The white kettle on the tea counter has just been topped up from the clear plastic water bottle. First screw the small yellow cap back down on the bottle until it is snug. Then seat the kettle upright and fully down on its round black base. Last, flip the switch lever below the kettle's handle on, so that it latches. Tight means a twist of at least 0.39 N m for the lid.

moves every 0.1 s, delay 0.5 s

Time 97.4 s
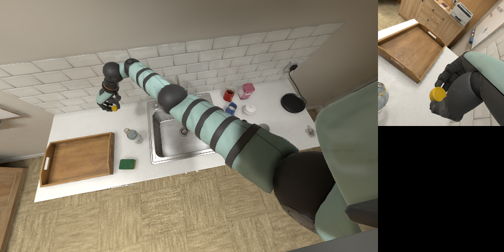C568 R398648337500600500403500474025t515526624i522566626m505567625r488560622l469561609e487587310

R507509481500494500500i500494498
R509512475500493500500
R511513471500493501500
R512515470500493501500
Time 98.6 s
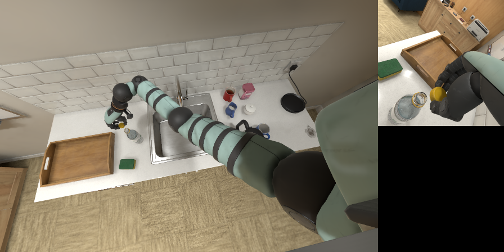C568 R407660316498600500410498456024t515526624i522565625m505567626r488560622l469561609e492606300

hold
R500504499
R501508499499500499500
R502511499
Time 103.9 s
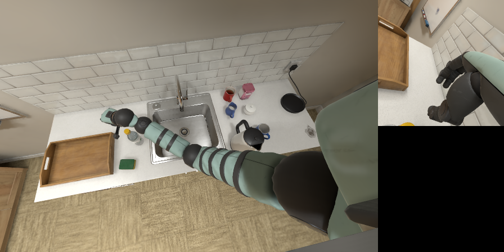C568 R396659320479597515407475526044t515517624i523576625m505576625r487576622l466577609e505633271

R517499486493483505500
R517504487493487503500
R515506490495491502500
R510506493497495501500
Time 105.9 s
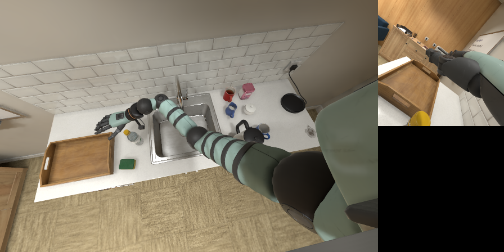C568 R402660309455588486416453474032t567594580i530639603m505643611r481636606l458613594e509627289

Rt501497502i497470492m500459494r504455495l508460498
Rt503497501i499487494m500480493r502475493l506473494
Rm500492497
Rr500497498l501495497
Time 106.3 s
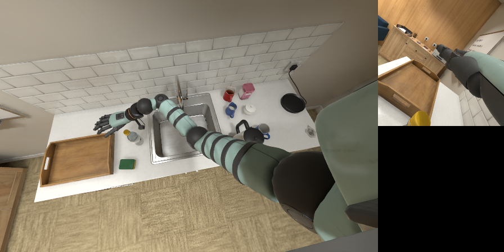C568 R402660309455588486416453474021t561600576i529630607m505644610r481636605l457617590e509627289

R500501500
R500509499
R501519497
R501527496500499500500
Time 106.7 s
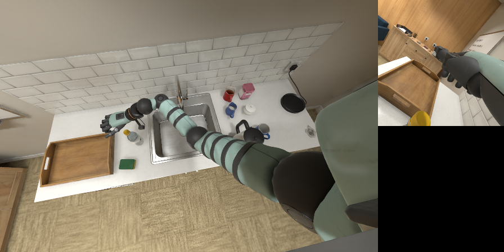C568 R402660309455588486416453474000t563597579i524581605m505586612r486581608l466572594e509627289

R501532496
R501533496
R501534495
R500529496501499500500
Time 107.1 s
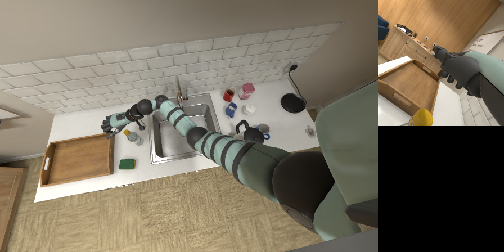C568 R402663309455588486416453474000t565596579i524580605m505584611r486579606l467568591e509627289

R501522497
R501514498
R501510499
R501509498
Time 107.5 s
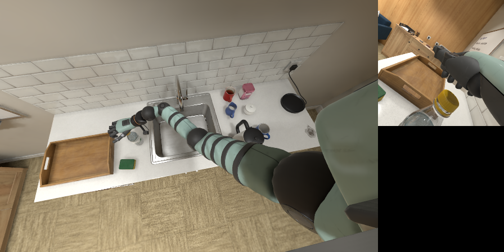C568 R403677307455588485416453473000t565596579i524580605m505584611r486579606l467568591e509628288

R503510497
R505512496500500500500
R507515495499501500500
R506516496499509499500
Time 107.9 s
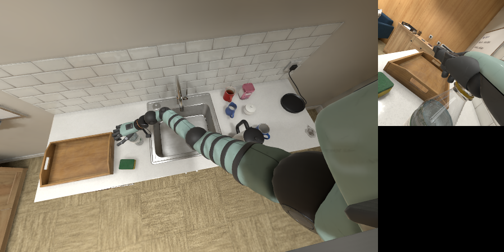C568 R403686306456588485416453472000t565596579i524580605m505584611r486579606l467568591e508627288

R505517497499517499500
R504518498499522500500
R504518499499524500500
R505519499498525500500
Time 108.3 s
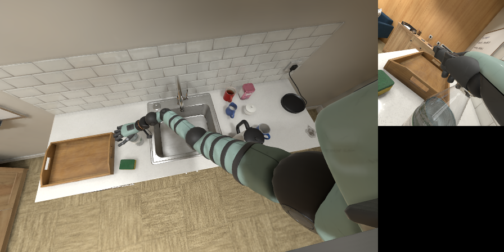C568 R403687306455588486417453472000t565596579i524580605m505584611r486579606l467568591e508627288

R505519500499525501500
R506519501499526501500
R507519501499526500500
R507519502500526500500
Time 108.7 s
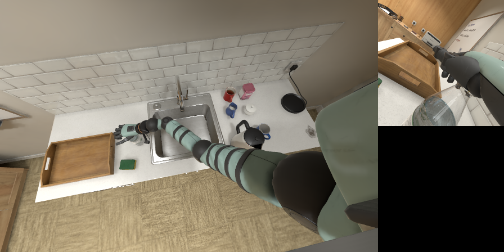C568 R403687307453588499412453494000t565596579i524580605m505584611r486579606l467568591e516636277

R508519502500526500500
R509519502500526500500
R509518503500525500500
R510518503500526500500
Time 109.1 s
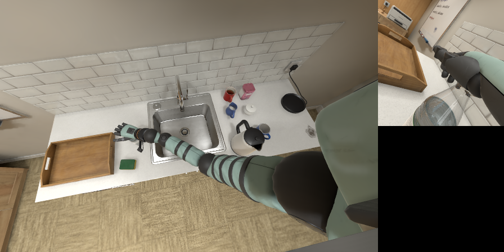C568 R402687310455588515416453528000t565596579i524580605m505584611r486579606l467568591e522642263

R511517503501526500500
R511516503501525499500
R511515503501523499500
R511514502501519500500
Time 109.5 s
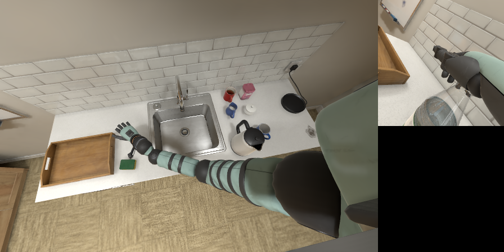C568 R402687312463588528430453554000t565596579i524580605m505584611r486579606l467568591e518641256

R511514500501511500500
hold
R509514499
hold
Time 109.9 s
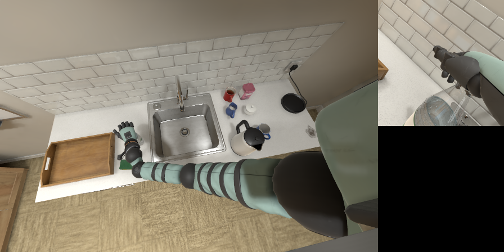C568 R404687315478589540458454578000t565596579i524580605m505584611r486579606l467568591e503635252

R507511499
R503503500
R499496500501498500500
R497494499502492501500
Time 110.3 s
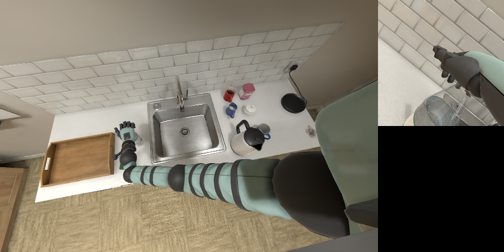C568 R405687316483589543468454583000t565596579i524580605m505584611r486579606l467568591e492628250

R497495498501484501500
R498498497500476501500
R498499496500471501500
R499500495500470501500
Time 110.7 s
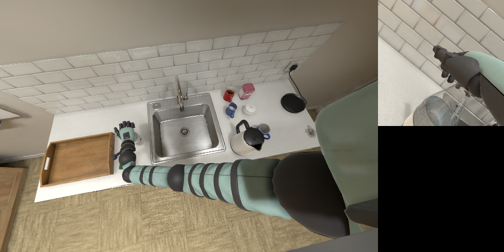C568 R405687316484589543468454583000t565596579i524580605m505584611r486579606l467568591e491627250

R498499494500470502500
R499499494500471502500
R500499494500472501500
R500499494499472501500
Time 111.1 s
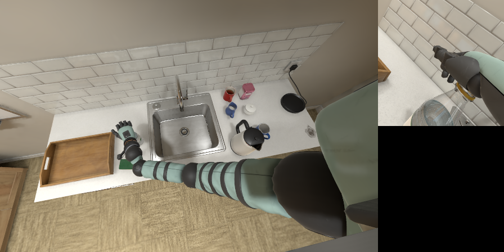C568 R403685314473589537446454570000t565596579i524580605m505584611r486579606l467568591e504636253

R501500495499471501500
R502500496499470500500
R502500495499469500500
R503500496499469500500
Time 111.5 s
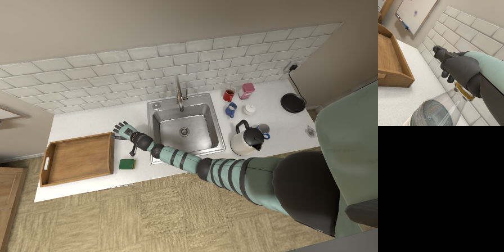C568 R402685311459588522421453540000t565596579i524580605m505584611r486579606l467568591e520642258

R503501497499474500500
R503502498499481500500
R504507497499490500500
R504511498
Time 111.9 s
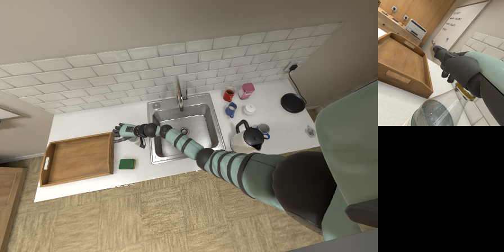C568 R402685308453588503412453503000t565596579i524580605m505584611r486579606l467568591e520640269

R505513496499499499500
R507516495499501499500
R506517496499509499500
R505518497499517499500
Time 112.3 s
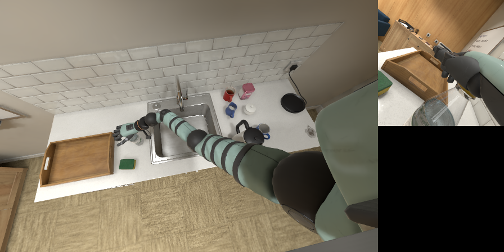C568 R403687306455588487416453473000t565596579i524580605m505584611r486579606l467568591e509629286

R504519498498521499500
R504520499498524500500
R505520500499526501500
R505520500499526500500
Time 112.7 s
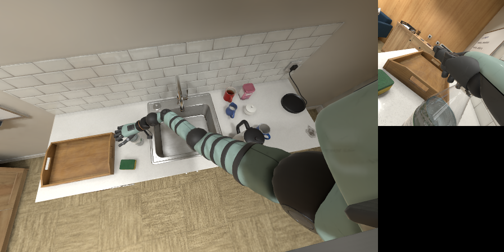C568 R404688306454588488416453474000t565596579i524580605m505584611r486579606l467568591e509628287

R506520501499526500500
R507520502499526501500
R507520502499526500500
R508520502499526500500
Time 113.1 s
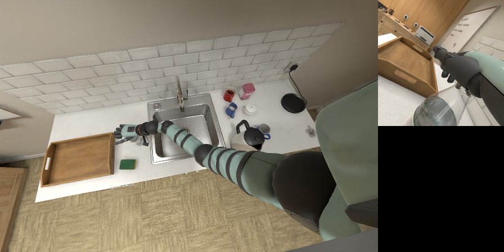C568 R402688308453588503412453502000t565596579i524580605m505584611r486579606l467568591e518638273

R509520503500526500500
R510520503500526500500
R511519503500526500500
R511518504501526499500
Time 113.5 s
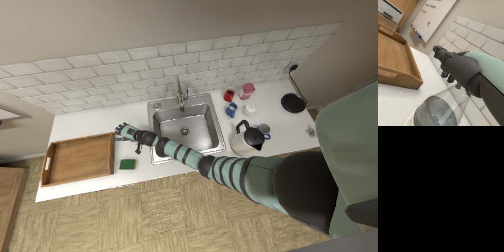C568 R402688311457588519419453535000t565596579i524580605m505584611r486579606l467568591e522642261

R512517504501525499500
R512516503501523500500
R512515502501520500500
R512515501
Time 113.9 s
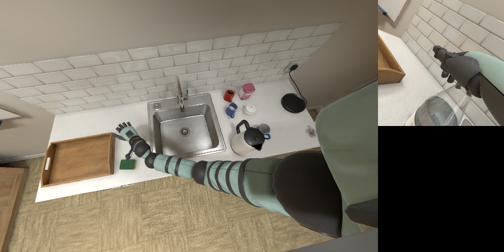C568 R403688313467588533439453563000t565596579i524580605m505584611r486579606l467568591e515641255

R511515500501504499500
hold
hold
hold
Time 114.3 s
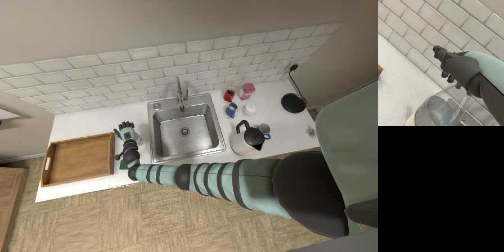C568 R404688315480588542464453581000t565596579i524580605m505584611r486579606l467568591e498632251

R505505500
R501497500501499500500
R498494500501493501500
R497494498501486502500
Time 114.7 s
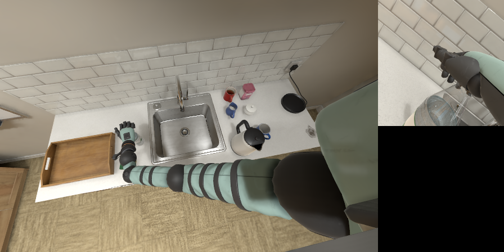C568 R405688316484589543468454583000t565596579i524580605m505584611r486579606l467568591e491627250

R498498497501478502500
R497499496500471501500
R499499495500470501500
R499498494500470502500
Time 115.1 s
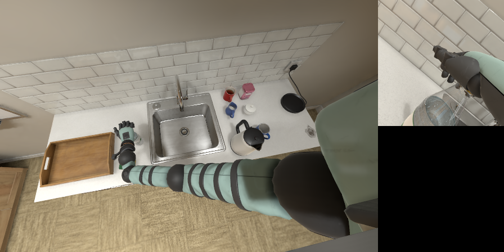C568 R404686316484589543466454582000t565596579i524580605m505584611r486579606l467568591e491627250

R499500494500470501500
R500500495500471501500
R500499494499471501500
R501499495499471501500
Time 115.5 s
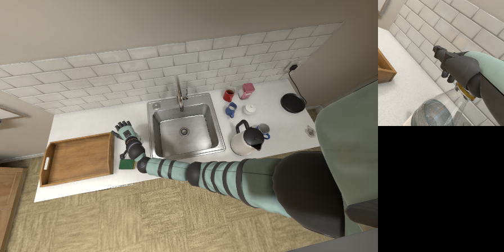C568 R402685314469589535440454565000t565596579i524580605m505584611r486579606l467568591e509638254

R501500495499471500500
R502500495499470500500
R503500496499469500500
R503501498499473500500
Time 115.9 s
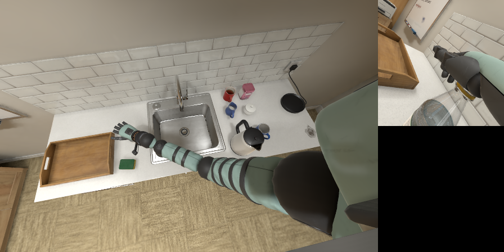C568 R401685310457588519418453532000t565596579i524580605m505584611r486579606l467568591e521642259

R503502498498480500500
R504508496498489500500
R505513496
R506516495
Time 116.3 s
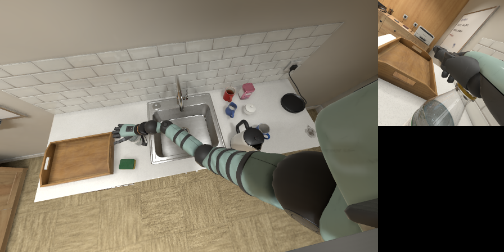C568 R402686307453588498412453493000t565596579i524580605m505584611r486579606l467568591e518638272

R509520494
R509521493
hold
R509520492
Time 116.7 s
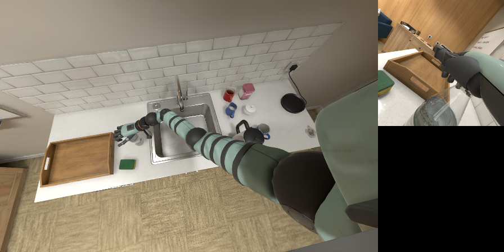C568 R403687305454588486417452472000t565596579i524580605m505584611r486579606l467568591e508628288

hold
R509520492498500500500
hold
R508521492498501500500
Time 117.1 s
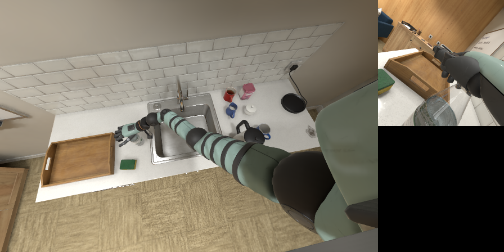C568 R404688306455588487417453472000t565596579i524580605m505584611r486579606l467568591e509628288

R508523493498507500500
R508526494498514501500
R508528494498517501500
R509530494497518500500
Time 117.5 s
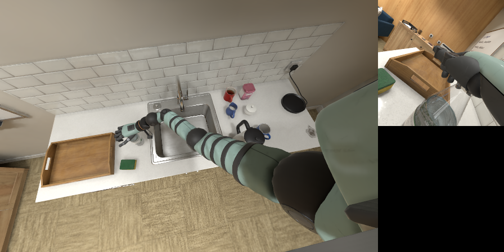C568 R404688306455589487416454472000t565596579i524580605m505584611r486579606l467568591e509628287

R509531495497518500500
R510532496498519501500
R510532496498519501500
R511533497498518500500
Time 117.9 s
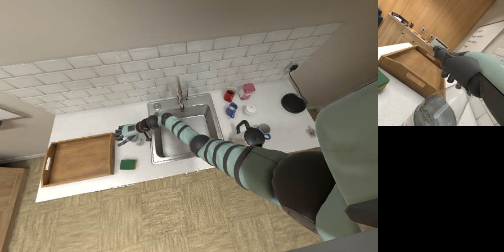C568 R403688307454588494413453483000t565596579i524580605m505584611r486579606l467568591e513633282

R511533497498518500500
R511533497498518501500
R512532497499512501500
R513532496499505500500
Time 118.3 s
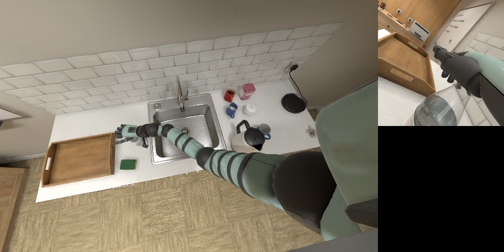C568 R403688308453588506412453507000t565596579i524580605m505584611r486579606l467568591e520640269

hold
hold
R512534496499508500500
R513534498499514501500
